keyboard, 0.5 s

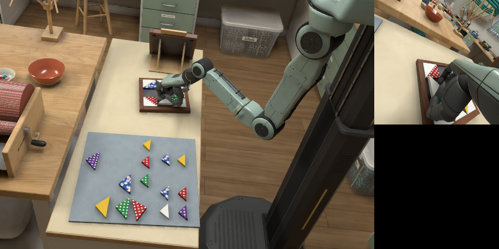R 63 1128 1340, 0 100 -1, -85 1 53, 22, tips 22 28 129, 22 84 130, 8 53 80, -13 50 71. Base. Camera 1169, 9 68 73, 99 -13 0

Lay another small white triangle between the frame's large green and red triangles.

> f5 w2 x3
